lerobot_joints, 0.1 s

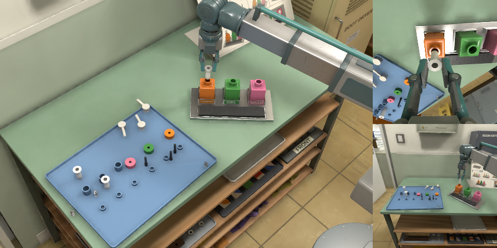R joints -16 97 124 123 0 -97 -118, 725 193 162, 0 0 -100, -72 -70 0, 23. Torso joints 612. Base. Camera -8 992 1184, 46 -44 -77, -68 -73 1
{"j1.pos": -16.0, "j2.pos": 97.1, "j3.pos": 124.2, "j4.pos": 123.0, "j5.pos": 0.0, "j6.pos": -97.0, "j7.pos": -118.3, "grip.pos": 24, "t1.pos": 612.2, "forward.pos": 0.0, "left.pos": 0.0, "turn_left.pos": 0.0}

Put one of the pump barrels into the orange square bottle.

{"j1.pos": -15.9, "j2.pos": 96.7, "j3.pos": 125.4, "j4.pos": 124.2, "j5.pos": 0.2, "j6.pos": -97.4, "j7.pos": -118.3, "grip.pos": 19, "t1.pos": 612.2, "forward.pos": 0.0, "left.pos": 0.0, "turn_left.pos": 0.0}
